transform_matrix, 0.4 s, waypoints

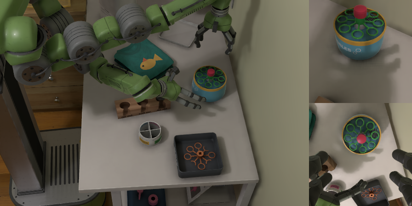R 705 -73 260, 0 0 -100, 90 -43 0, 90, tips 19 -53 146, 18 53 147, -18 53 147, -18 -53 147. L 602 -133 103, 71 41 -57, 50 -86 0, 126, tips 19 91 135, 18 -90 136, -18 -91 136, -18 90 136. Base. Camera 338 -1174 1350, 8 62 -78, 99 -13 1
right matrix: 0.435 0.901 -0.001 0.705 0.901 -0.435 -0.002 -0.073 -0.002 0.000 -1.000 0.260; gripper: 0.090; thumb: 0.019 -0.053 0.146; index: 0.018 0.053 0.147; middle: -0.018 0.053 0.147; ring: -0.018 -0.053 0.147
left matrix: 0.492 0.503 0.711 0.602 0.286 -0.864 0.413 -0.133 0.822 0.000 -0.570 0.103; gripper: 0.126; thumb: 0.019 0.091 0.135; index: 0.018 -0.090 0.136; middle: -0.018 -0.091 0.136; ring: -0.018 0.090 0.136
base: 0.000 0.000 0.000

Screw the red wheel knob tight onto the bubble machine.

right matrix: 0.435 0.901 0.000 0.705 0.901 -0.435 -0.003 -0.073 -0.003 0.001 -1.000 0.260
left matrix: 0.597 0.506 0.623 0.543 0.353 -0.862 0.363 -0.167 0.721 0.004 -0.693 0.123; index: 0.018 -0.091 0.136; ring: -0.018 0.091 0.136
